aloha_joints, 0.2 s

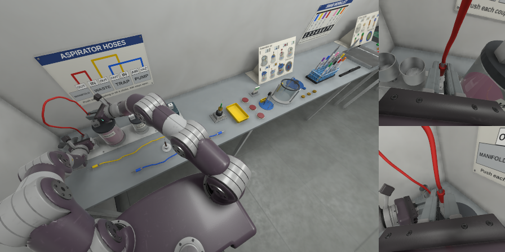R joints -24 68 4 60 116 38 45, 656 214 272, 48 82 -33, 86 -50 0, 15. L joints 18 44 65 45 155 42 11, 650 317 140, 92 0 -39, 0 -100 -1, 15. Torso joints 851. Base. Camera 8 -30 865, 50 -26 -83, -45 -89 0
[0.319, 0.766, 1.128, 0.778, 2.703, 0.733, 0.198, 0.15, -0.423, 1.182, 0.072, 1.042, 2.025, 0.656, 0.790, 0.15, 0.851, 0.000, 0.000, 0.000]

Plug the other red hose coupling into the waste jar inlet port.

[0.318, 0.794, 1.120, 0.762, 2.705, 0.736, 0.196, 0.00, -0.423, 1.194, 0.076, 1.034, 2.034, 0.660, 0.778, 0.00, 0.851, 0.000, 0.000, 0.000]
